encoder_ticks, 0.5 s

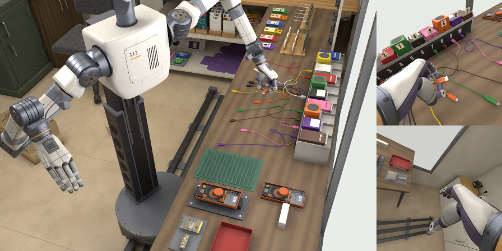R joints -15 59 57 126 75 -102 9, 359 -479 372, 0 0 -100, 100 0 0, 96, tips 15 -12 123, 21 106 124, 4 106 125, -13 107 122, -28 104 102. L joints 65 107 -122 98 27 15 79, 286 559 69, 10 -33 -94, -96 -27 -1, 4, tips 18 -33 106, 19 -60 108, 6 -44 64, -10 -42 57, -22 -41 52. Torso joints 788. Base. Camera 1218 -695 1237, -58 47 -66, 67 74 -6
1882,2721,2694,3481,2905,893,2153,96,15,-12,123,21,106,124,4,106,125,-13,107,122,-28,104,102,2789,3261,657,3164,2355,2213,2946,4,18,-33,106,19,-60,108,6,-44,64,-10,-42,57,-22,-41,52,788,0,0,2048

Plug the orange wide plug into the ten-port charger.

1882,2721,2692,3481,2904,894,2153,96,15,-12,123,21,106,124,4,106,125,-13,107,122,-28,104,102,3249,3400,405,3252,2350,1849,3006,0,18,-35,105,19,-56,106,6,-45,64,-10,-42,57,-22,-41,52,788,0,0,2048
